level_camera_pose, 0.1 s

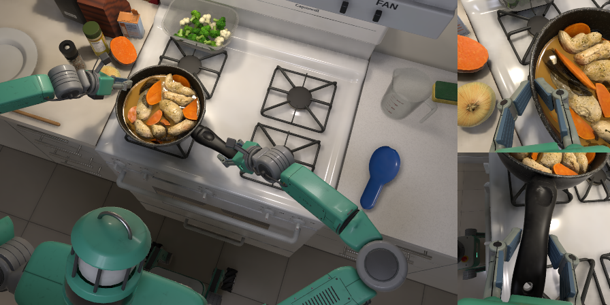R -16 1160 430, -56 71 42, 60 1 80, 37. L -327 1158 656, 55 73 40, 78 -27 -57, 6. Base. Camera 1282, -1 94 35, 100 1 0
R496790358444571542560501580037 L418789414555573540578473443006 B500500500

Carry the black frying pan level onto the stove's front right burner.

R504787355443570542560500580027 L426786411555573541577474442000
